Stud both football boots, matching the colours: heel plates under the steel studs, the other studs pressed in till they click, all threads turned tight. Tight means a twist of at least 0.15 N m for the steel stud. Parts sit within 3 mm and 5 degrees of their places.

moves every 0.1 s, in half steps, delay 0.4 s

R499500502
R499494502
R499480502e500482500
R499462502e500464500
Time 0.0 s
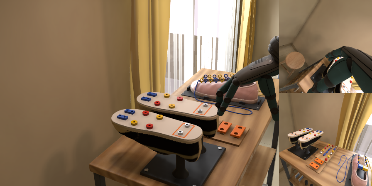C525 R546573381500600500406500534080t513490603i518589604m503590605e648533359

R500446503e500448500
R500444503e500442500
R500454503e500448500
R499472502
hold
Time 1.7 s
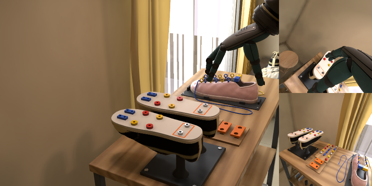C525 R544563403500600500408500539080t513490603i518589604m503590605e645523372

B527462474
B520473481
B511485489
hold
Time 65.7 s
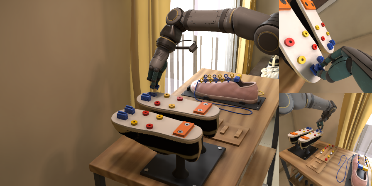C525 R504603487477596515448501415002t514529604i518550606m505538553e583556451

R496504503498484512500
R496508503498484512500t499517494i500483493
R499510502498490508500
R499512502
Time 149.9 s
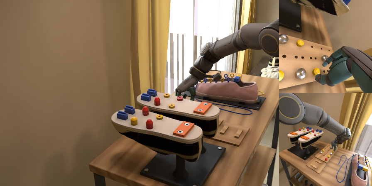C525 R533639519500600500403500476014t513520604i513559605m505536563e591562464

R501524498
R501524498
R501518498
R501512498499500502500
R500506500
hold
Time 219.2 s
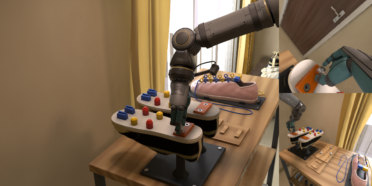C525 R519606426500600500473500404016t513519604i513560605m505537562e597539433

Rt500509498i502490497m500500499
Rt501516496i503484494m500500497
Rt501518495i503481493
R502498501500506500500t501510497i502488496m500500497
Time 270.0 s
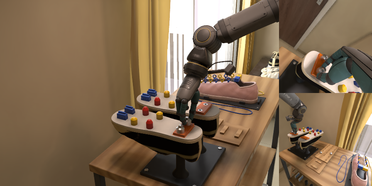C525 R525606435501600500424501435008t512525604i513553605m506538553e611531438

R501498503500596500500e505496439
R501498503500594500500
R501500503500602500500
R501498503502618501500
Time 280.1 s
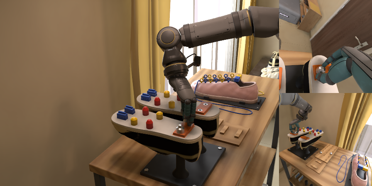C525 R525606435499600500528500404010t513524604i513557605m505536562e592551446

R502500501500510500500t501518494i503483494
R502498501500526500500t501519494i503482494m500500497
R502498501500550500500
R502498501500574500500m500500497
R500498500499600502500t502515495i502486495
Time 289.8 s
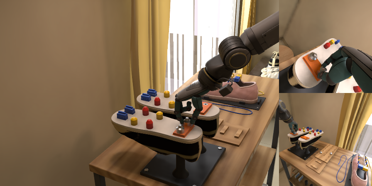C525 R525607434499600499405499530005t511527604i514553605m505538552e621525422

hold
Rt511538476
R503498506500508500500
R503498506498522499500
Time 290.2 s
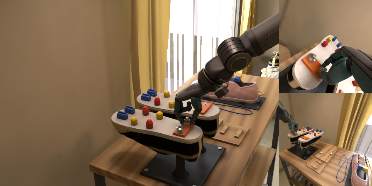C525 R525607434499600499408499540005t511527604i514553605m505538552e620525420

R503498506500528500500
hold
hold
hold
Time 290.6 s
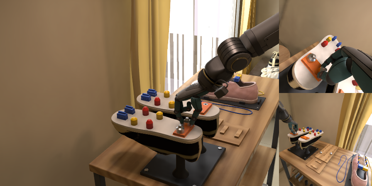C525 R525607434499600499409499542005t512527603i514553605m505538552e620525420

hold
hold
R503498506499510497500t512538477i508463476
R503498506499514497500
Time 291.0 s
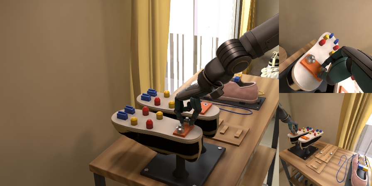C525 R525607434499600499414499551005t512528603i514553605m505538552e620525419

R503498506501514498500
R505498507501510498500
Rt496516489i508464475
Rt494503500i508469478
Ri507469478
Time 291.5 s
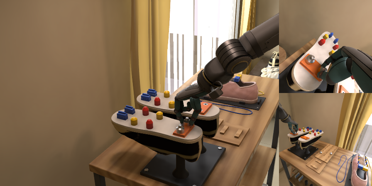C525 R525607434499600499415500553004t513528603i514553605m505538552e619525419

hold
Rt494502500
R506496501500500500500i508468477
hold
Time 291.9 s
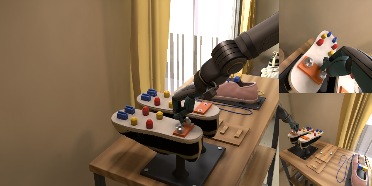C525 R523607435499600499418500557000t523558589i514545603m505538552e618525419

Ri507468476
Ri506470477
Rt495502499i506471477
Rt495500500i505473478
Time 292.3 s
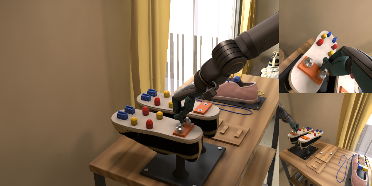C525 R523607435499600499418500557000t524558590i514544603m505538552e618525419

Rt494495505i503478484m500501498
R504496500500500500500t494489508i501485489
Rt493483511i499493494
Rt492477513i496500498m500501498
Rt491473513i495508501
Rm500499502
Ri496505501m500498504
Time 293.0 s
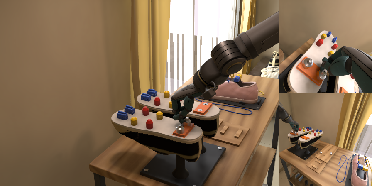C525 R523607436499600499418500557000t525557591i516543602m505538551e617526419

Rt494490503i497501500m500498506
R501498503500500500500t494492502i498499500
Ri498498500m500500503
Rt493493502m500500502
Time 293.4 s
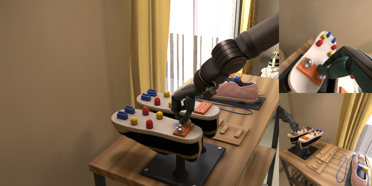C525 R522606435498600499418499557000t522539602i514549602m505539550e617526419

R505500503
hold
Rt494496501
Rt494493501i498502500m500500502
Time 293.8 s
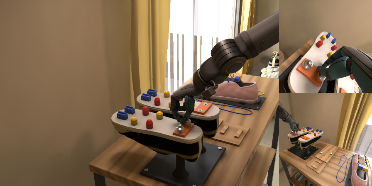C525 R522606435498600499418499557000t520536602i513550603m505537555e617526419

Rt493487502i497508501m500501503
Rt493482503i497513501m500501503
Rt493481502i497512500m500501503
Rt492480502
Rt490481501
Rt491486500i499500500m500500501
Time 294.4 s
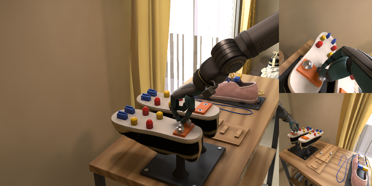C525 R522606435497600499418499557000t520534602i513554604m505537558e617526419

Rt494493500
Rt501502501i500499501
Rt503506501i500499501m500499501
Ri500498500
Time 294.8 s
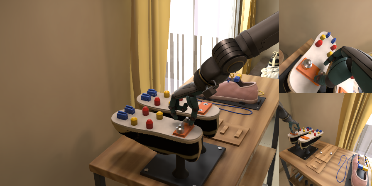C525 R523606435498600499418499558024t512514604i512564604m505538561e617526419

Rt502504500
hold
Rt501502499
R502498501
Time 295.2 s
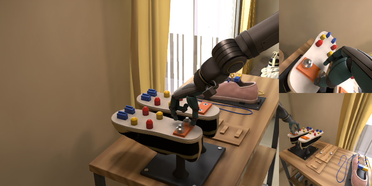C525 R523606435498600499418499557023t511514605i512563605m506537562e617526419

R504496500t501502499
R509490500501500498500
R507482499t500502500
R504478500t500500501
R502482501
hold
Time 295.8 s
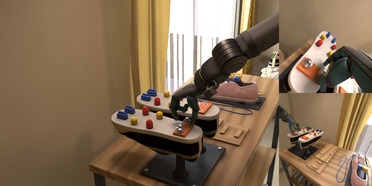C525 R523606435498600499418499557019t513517604i512562605m506536562e617526419

hold
hold
R507498504501494498500t500501499i501501500
R512498504501484498500t500504499i501500500
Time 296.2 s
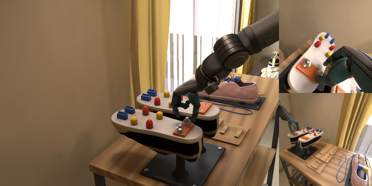C525 R524603435499600499418499557019t513518605i512562605m506536562e619525419

R512500504501460498500t500511498i501492499m500500499
R507500504501434498500t499500500i500499501m500500501
R504500505501416498500t500509498i501491499m500500499e513498534
R500498504500406500500t500495501i500502501m500500501
R499496506500404500500e499504556
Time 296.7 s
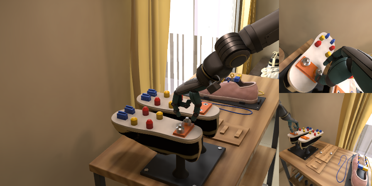C525 R525603435500600500416500554017t513520604i513562605m506536562e620525419

R498498504499414502500
R497508501498442504500i500501500
R497516501
R500520500
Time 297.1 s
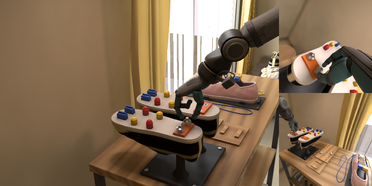C525 R526603435502600500401502514010t513524604i513557605m506536562e622524423

R500516500
hold
hold
R501500503
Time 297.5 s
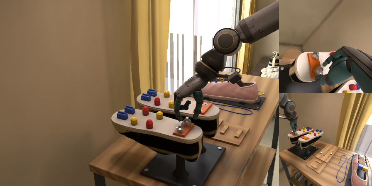C525 R525605435500600500402500483016t513519605i513559605m506536563e621525430

R501500503
hold
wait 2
R500500500t500503500i500499500
Rt500506500i500496500
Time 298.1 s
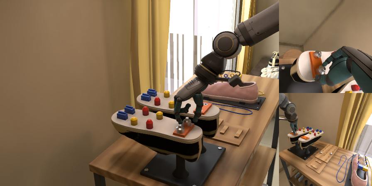C525 R525606435500600500402500482016t513519605i513559605m506536563e620526431

hold
Rt500505500i500496500
Rt500505500i500501500
Rt500501500i500499500
R499500502t501515495i502485495m500500499
Rt503529486i505469486m500500497
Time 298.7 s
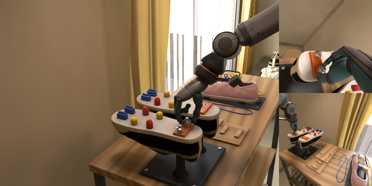C525 R525606435500600500402500482009t513524605i513557605m506536563e620526431

Rt506540475i508461475
R499498502t506539476i508462477m500500497
Rt506539476i508462476m500500497
hold
Rm500500497
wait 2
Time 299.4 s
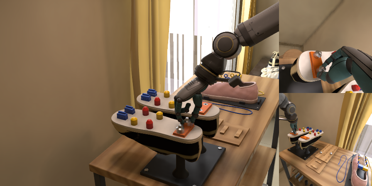C525 R525606435500600500402500482005t513528604i513554605m506537559e620526431

R499498502500516500500m500500498
R499498502500528500500
R499498502502530501500
Rm500501498
hold
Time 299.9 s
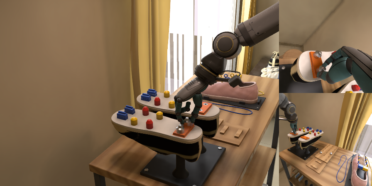C525 R525606435500600500402500482005t513528604i513554605m506537556e620526431

hold
hold
hold
R498498504500516500500
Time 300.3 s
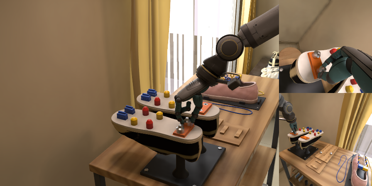C525 R525606435500600500400500495005t510528604i513554605m506537554e621525428

R498498504500530500500t510539476
R498498504500530500500
hold
R499498506499510502500
hold
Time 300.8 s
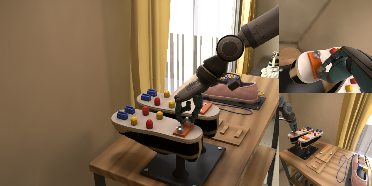C525 R525606435500600500400500497005t510528604i513554605m506538553e621525428

hold
Rt512539475i507463477
R499498506501508498500
R500498504501520498500
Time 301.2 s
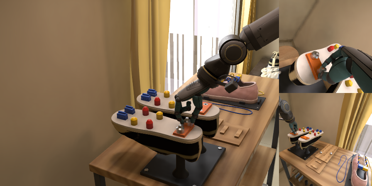C525 R525606435500600500400500510005t509528604i514554605m506538553e621525426

R500498504500526500500
R500498504500522500500
R499498506
hold
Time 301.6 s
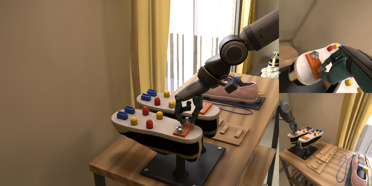C525 R525606435500600500401500512005t509528604i514554605m506538553e621525426

Rt515539475i507463477
hold
R501498507500504500500
R501498507500516500500
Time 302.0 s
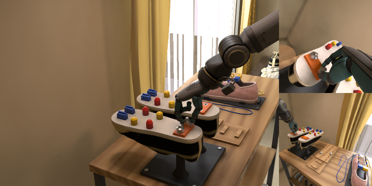C525 R525606434500600500402500522005t508528604i514554605m506538553e621525424

R501498507500526500500t516539474
R501498507500526500500
hold
hold
hold
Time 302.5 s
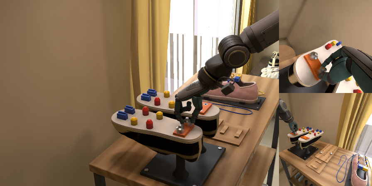C525 R525606434500600500403500523005t508528604i514554605m506538553e621525424

Rt517540474i507464478
hold
R501500503500500500500
hold
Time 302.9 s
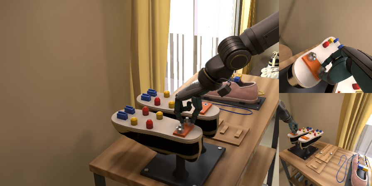C525 R525606435500600500406500534005t508528604i514554605m506538553e621525423

Rt518540473
hold
R501498503500498500500t513527487i503476489
R501498503500492500500t502505499i500495499
R500496504501488498500t499499500i500501500
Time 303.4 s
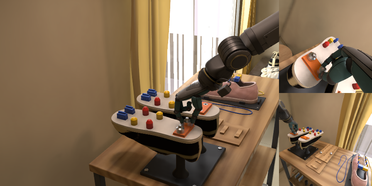C525 R525606435499600500406499533005t508528604i514554605m506538553e621525423

R502494505t500499500i500501500
R502490505t501499500i500502500
R501486503t500498500i500502500
R502478508t502492500i500506500m500499503
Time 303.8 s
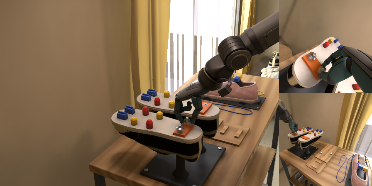C525 R525606435499600500405499532006t508527604i514554605m506538553e621525423

R507462524499496502500t503493500i499506500m500499506
R516454551500492500500t504495500i499503500m500499506
R528462588500486500500t503499500i499499500m500500505
R537478617498482499500m499500504
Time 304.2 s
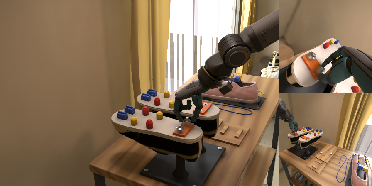C525 R525605435500600501404500528010t508525604i514557605m506538553e621524423

R543490636498480499500
R544494643500478500500
R544496643500476500500m500500501
R546496644502476501500
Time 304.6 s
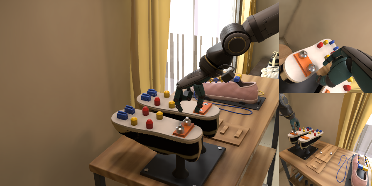C525 R527600441500600501403500525018t512519604i513561605m506536559e625524424

R546498644502476501500
R544506643502476501500
R538522641500476500500
R530548631500476500500
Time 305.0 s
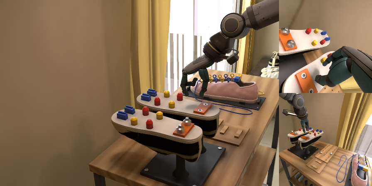C525 R534598462501600500401501514017t512519604i513560605m505536562e625524428

R520578615500476500500
R509604598500476500500
R502620585500478500500
R499626579500478500500
